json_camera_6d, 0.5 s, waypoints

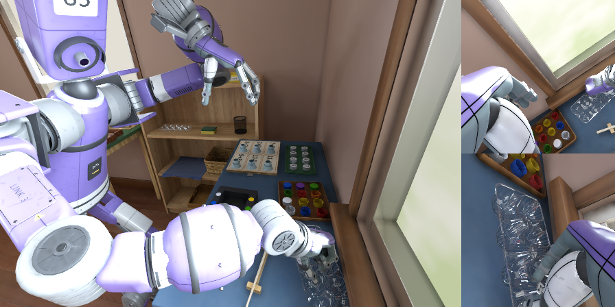R 198 267 464, 31 93 20, 72 -37 59, 10, tips 15 28 125, 16 63 126, 6 43 74, -10 40 66. L -5 -126 481, 8 88 46, -96 -5 26, 96, tips 15 12 123, 21 -106 124, 4 -106 125, -13 -107 122. Base. Camera 492, -8 -88 -46
{"right": {"position": [0.198, 0.267, 0.464], "rotation": [-0.620, 0.036, 0.784, 0.721, -0.369, 0.587], "gripper": 0.010, "thumb": [0.015, 0.028, 0.125], "index": [0.016, 0.063, 0.126], "middle": [0.006, 0.043, 0.074], "ring": [-0.010, 0.040, 0.066]}, "left": {"position": [-0.005, -0.126, 0.481], "rotation": [-0.254, 0.465, -0.848, -0.964, -0.050, 0.262], "gripper": 0.096, "thumb": [0.015, 0.012, 0.123], "index": [0.021, -0.106, 0.124], "middle": [0.004, -0.106, 0.125], "ring": [-0.013, -0.107, 0.122]}, "base": [0.000, 0.000, 0.000]}

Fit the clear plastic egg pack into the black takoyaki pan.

{"right": {"position": [0.198, 0.267, 0.464], "rotation": [-0.620, 0.035, 0.784, 0.721, -0.368, 0.587], "gripper": 0.000, "thumb": [0.016, 0.040, 0.122], "index": [0.017, 0.051, 0.122], "middle": [0.006, 0.044, 0.069], "ring": [-0.010, 0.040, 0.061]}, "left": {"position": [-0.005, -0.126, 0.481], "rotation": [-0.255, 0.464, -0.848, -0.964, -0.050, 0.262], "gripper": 0.096, "thumb": [0.015, 0.012, 0.123], "index": [0.021, -0.106, 0.124], "middle": [0.004, -0.106, 0.125], "ring": [-0.013, -0.107, 0.122]}, "base": [0.000, 0.000, 0.000]}
